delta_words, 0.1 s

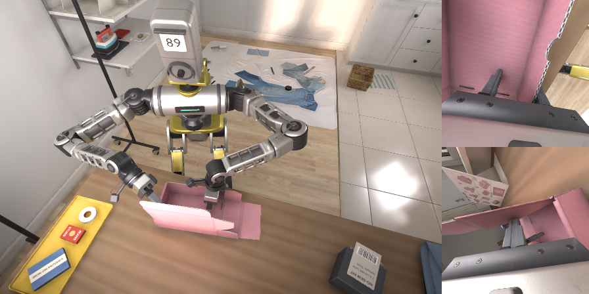R -190 709 340, 70 47 -54, -37 88 29, 0. L -43 835 436, -13 99 1, 14 1 99, 53. Base. Camera 850, 0 76 65, 100 0 0

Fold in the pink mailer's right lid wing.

R right 5 up 1 near 21 cw 2 L right 2 down 17 away 3 tipaway 3 open 1
